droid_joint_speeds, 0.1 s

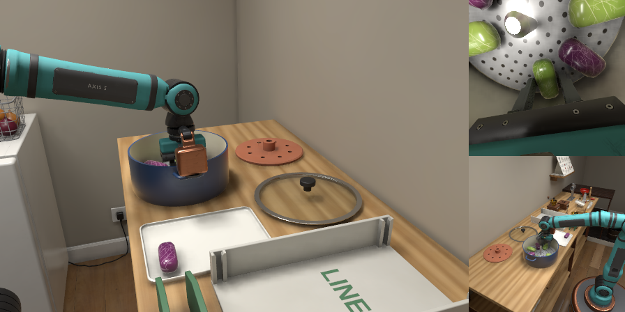R joints 5 -7 112 -5 75 101, 572 -68 906, -2 -8 -100, 97 -26 0, 43. Camera 192 -942 1381, 48 79 -39, 85 -53 -2

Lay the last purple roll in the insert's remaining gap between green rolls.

[0.00, -0.04, -0.29, 0.01, 0.33, -0.03, 0.61]
